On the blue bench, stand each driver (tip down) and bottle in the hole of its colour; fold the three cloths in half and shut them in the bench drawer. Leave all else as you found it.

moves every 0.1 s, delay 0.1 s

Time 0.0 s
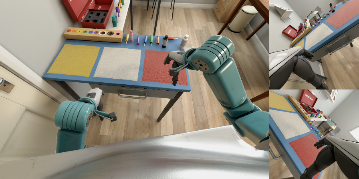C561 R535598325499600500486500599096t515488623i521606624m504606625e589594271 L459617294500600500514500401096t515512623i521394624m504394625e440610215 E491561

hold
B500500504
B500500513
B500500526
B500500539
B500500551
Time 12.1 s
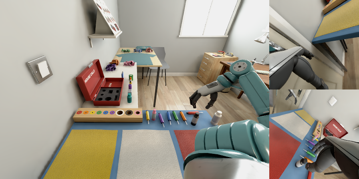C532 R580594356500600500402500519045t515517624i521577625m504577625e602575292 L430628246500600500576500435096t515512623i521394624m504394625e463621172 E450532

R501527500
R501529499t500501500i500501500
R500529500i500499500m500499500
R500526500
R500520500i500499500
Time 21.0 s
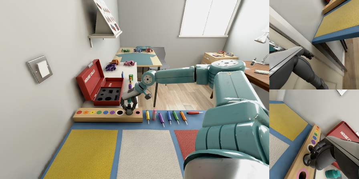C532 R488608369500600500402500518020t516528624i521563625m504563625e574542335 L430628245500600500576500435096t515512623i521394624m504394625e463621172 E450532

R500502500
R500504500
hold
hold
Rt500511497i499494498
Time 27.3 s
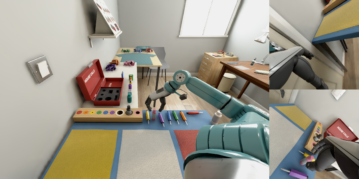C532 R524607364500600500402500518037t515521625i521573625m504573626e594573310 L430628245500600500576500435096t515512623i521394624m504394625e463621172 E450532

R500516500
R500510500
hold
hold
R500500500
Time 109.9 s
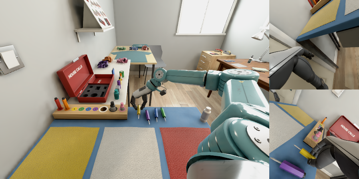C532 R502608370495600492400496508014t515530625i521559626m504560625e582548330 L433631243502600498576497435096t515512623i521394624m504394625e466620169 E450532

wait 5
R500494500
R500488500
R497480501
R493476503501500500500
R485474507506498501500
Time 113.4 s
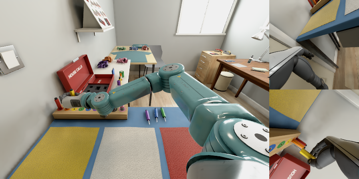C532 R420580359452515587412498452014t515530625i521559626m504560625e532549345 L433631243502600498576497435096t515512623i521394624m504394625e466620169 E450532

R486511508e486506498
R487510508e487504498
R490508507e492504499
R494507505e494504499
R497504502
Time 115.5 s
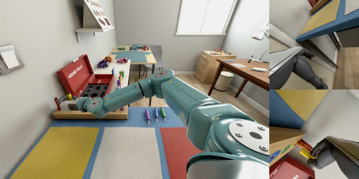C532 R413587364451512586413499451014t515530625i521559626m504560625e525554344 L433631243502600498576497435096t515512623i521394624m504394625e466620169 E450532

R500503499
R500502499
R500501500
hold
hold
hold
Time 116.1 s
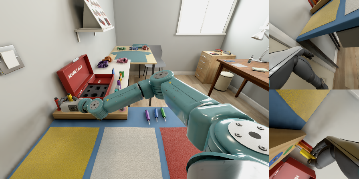C532 R413588364451512586413499451014t515530625i521559626m504560625e524555344 L433631243502600498576497435096t515512623i521394624m504394625e466620169 E450532

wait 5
R500502500
R500504500
R500505500
R500506500
R500507500
R500507500
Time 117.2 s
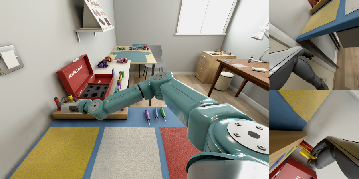C532 R413590364451512586413499451014t515530625i521559626m504560625e524557343 L433631243502600498576497435096t515512623i521394624m504394625e466620169 E450532

R500506500
R500507499
R500506499
R500505500
hold
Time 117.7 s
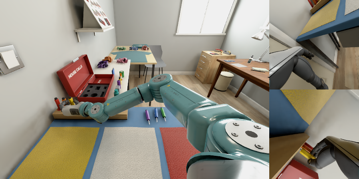C532 R413594364451512586413499451014t515530625i521559626m504560625e524559343 L433631243502600498576497435096t515512623i521394624m504394625e466620169 E450532

hold
hold
R501500501t501507499i500495499m500497499
R502500501t501500500i500499500m500499500
R502500501t500499500i500501500m500501500
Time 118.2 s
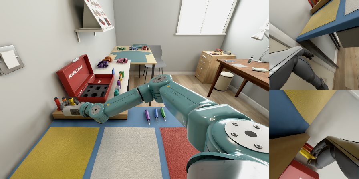C532 R413594364451512586413499451015t515530625i521559626m504560625e524559343 L433631243502600498576497435096t515512623i521394624m504394625e466620169 E450532

Rt500499500i500502500m500502500
Rt499499500i500502500m500503500
Rt499498500i500503500m500503500
Rt500496500i500507500m500506500
Rt500498499i500506499
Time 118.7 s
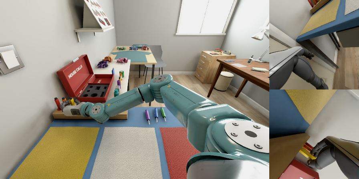C532 R413594364451512586413499451021t515527625i521562626m504563626e524559343 L433631243502600498576497435096t515512623i521394624m504394625e466620169 E450532

hold
hold
R502499496t500506500i500495500m500494500
R505498491t500502500i500499500m500499500
R509495487t500506499i500497499m500498499
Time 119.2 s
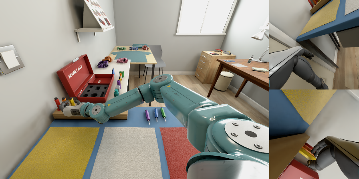C532 R414594363451512586413499451022t515528624i521565625m504565626e525559343 L433631243502600498576497435096t515512623i521394624m504394625e466620169 E450532

R513491484t500497500i500503500m500503500e510491503
R517481486495501500500e514483504
R520472488489502499500t500497501i500502501
R524464491485503497500
R527459494483503497500m500499500
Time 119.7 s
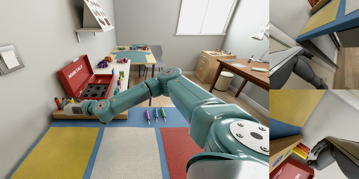C532 R422585356453522586412495453025t515527624i521567626m504567626e531553345 L433631243502600498576497435096t515512623i521394624m504394625e466620169 E450532

R529458496482503497500t500501500i500499500
R531463497481503497500
R536475499482503497500
R542488503483502497500e544488491
R547499507483502497500
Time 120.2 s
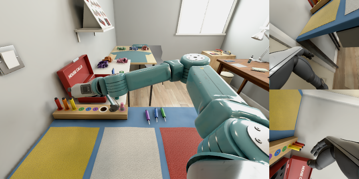C532 R440569354459550576409486461024t515527625i521566626m504566625e549539344 L433631243502600498576497435096t515512623i521394624m504394625e466620169 E450532

R549505509483503497500i500499500
R550508509484503497500
R550508509484503497500
R550508510484503497500
R550508510483503497500
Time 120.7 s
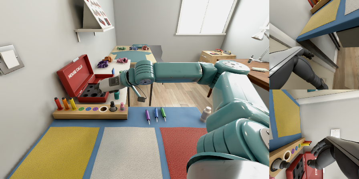C532 R469573357466574558407479471023t515527625i521565626m504566625e579545332 L434631243502600498576497435096t515512623i521394624m504394625e466620169 E450532

R550508510483503496500
R550508510484503496500
R550508510484503497500
R550509510483503497500e520516477
R551509511483503497500e515516480
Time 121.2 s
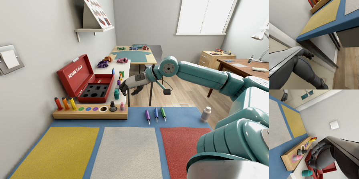C532 R492577360471588538405477481023t515527625i521565626m504566625e591552321 L434631243502600498576497435096t515512623i521394624m504394625e466620169 E450532

R550511511484503496500e512513483
R548515510485503496500e510509485
R546519509485503496500e508508487
R544524509486503497500
R541528508487502497500
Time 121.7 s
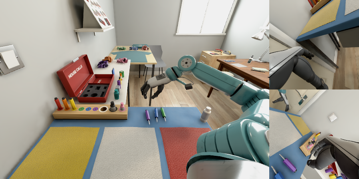C532 R517584363477596513403477492023t515527625i521565626m504566625e598559312 L433631243502600498576497435096t515512623i521394624m504394625e466620169 E450532

R539530507487502497500
R536529506488502497500
R530530505490502498500
R523529504493501498500
R513524502496501498500
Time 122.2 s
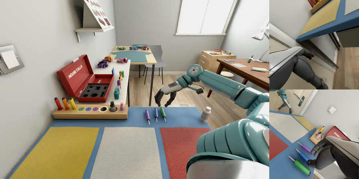C532 R536600366480598493402480500023t515527625i521565626m504566625e599560309 L433631243502600498576497435096t515512623i521394624m504394625e466620169 E450532

R504517501e499504500
hold
R500503500
R500500500
hold
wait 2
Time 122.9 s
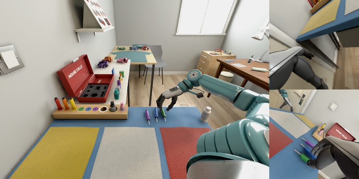C532 R538606366481598491402481501023t515527625i521565626m504566625e599561309 L434631243502600498576497435096t515512623i521394624m504394625e466620169 E450532

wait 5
R500505500
R500510500
R500511500
R500509500
R500508500
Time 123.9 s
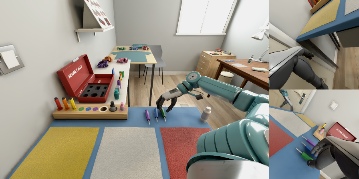C532 R538609366481598491402481501023t515527625i521565626m504566625e599561309 L434631243502600498576497435096t515512623i521394624m504394625e466620169 E450532

R500507500500500498500
R502504500500500496500
R504503500500500495500
R505502501500500495500
R505501502500500494500
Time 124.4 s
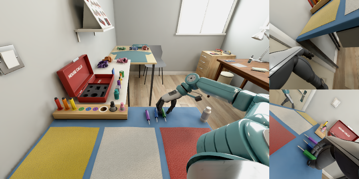C532 R539612366486599491401486501023t515528625i521565626m504566625e598560310 L434631243502600498576497435096t515512623i521394624m504394625e466620169 E450532

hold
hold
hold
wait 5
R498500505500500497500
R497500509500501495500
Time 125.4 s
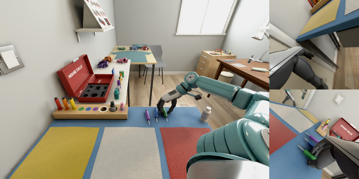C532 R540612366491599491400491501023t515528625i521565626m504566625e598559311 L434631243502600498576497435096t515512623i521394624m504394625e466620169 E450532

R497501507
R499502503
R500503500
R500503500
R500503500500500499500
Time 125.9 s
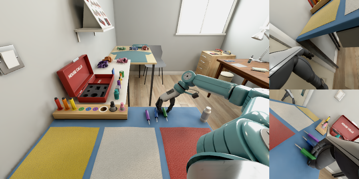C532 R539613369495599491400495502023t516528624i521565626m504566626e597557314 L433631243502600498576497435096t515512623i521394624m504394625e466620169 E450532

hold
Rt499500500
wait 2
Rt499505500i500494500m500495500
hold
Ri500494500m500494500
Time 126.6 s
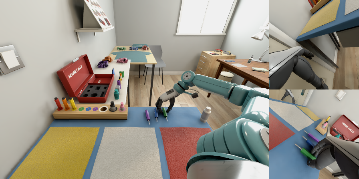C532 R539613369496600491400496502022t516528625i521564626m504565626e596557314 L434631243502600498576497435096t515512623i521394624m504394625e466620169 E450532

Rt500507500i500496500m500494500
Rt500502499i500499499m500494499
Rt500506498i500496498m500499499
Rt500512496i500493497m500498498
Rt501517495i500491497m500497498
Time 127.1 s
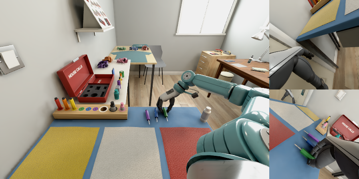C532 R539613369496600491400496502016t516528625i521559625m504559626e597557314 L434631243502600498576497435096t515512623i521394624m504394625e466620169 E450532

hold
hold
R500501500
R500499500
R500497499
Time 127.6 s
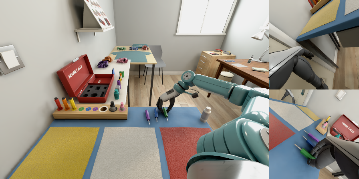C532 R539613369496600491400496502014t516530624i522559625m504559625e596557314 L433631243502600498576497435096t515512623i521394624m504394625e466620169 E450532

R500494499
R500493500
R500492500
R500491500
R500491500
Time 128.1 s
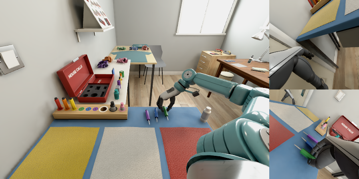C532 R539610369496600491400496501014t516531624i522559625m504560625e597557313 L434631243502600498576497435096t515512623i521394624m504394625e466620169 E450532

R500495500
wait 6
Rm501495498
R500499500
R500495500
R500489500
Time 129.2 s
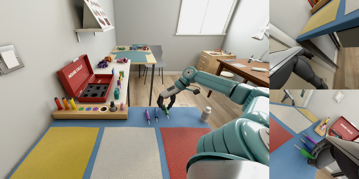C532 R539607369496600491400496502014t516530624i522559625m504560625e597557313 L434631243502600498576497435096t515512623i521394624m504394625e466620169 E450532

R498482501
R494477502
R484476505504499501500
R474478508509497502500e494498508
R467479511511497503500e492498510
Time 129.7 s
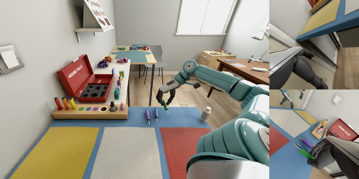C532 R535597371495600495400495500014t516530624i522559625m505560625e595555316 L433631243502600498576497435096t515512623i521394624m504394625e466620169 E450532

R463480511511497503500e489495514
R460482508512497503500e490493513
R459485502513496503500e492496509
R459487495514496503500
R458488489515496504500
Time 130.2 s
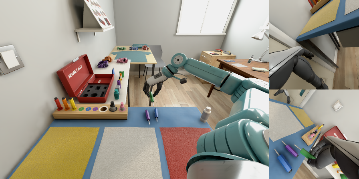C532 R517588375491599514401492493014t516530624i522559625m505560625e591553321 L434631243502600498576497435096t515512623i521394624m504394625e466620169 E450532

R457491484516496504500
R455491482516495504500
R456491482516495504500
R456492482516495505500
R456492482515496505500
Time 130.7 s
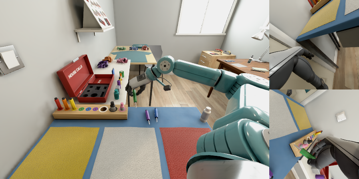C532 R493583369483590540402489483014t516531624i522559625m505560625e588550325 L433631243502600498576497435096t515512623i521394624m504394625e466620169 E450532

R456492482515496504500
R456492483516495504500
R456492483516495504500
R457492483516496504500
R457492483516496504500t502515496e464486519
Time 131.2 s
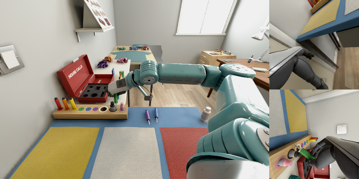C532 R469578360473574562405489471014t516531624i522559625m505560625e577544333 L433631243502600498576497435096t515512623i521394624m504394625e466620169 E450532

R457493485516495504500e462486517
R458494488516495504500
R462500494517496504500
R466504500518495505500
R469508506518495505500
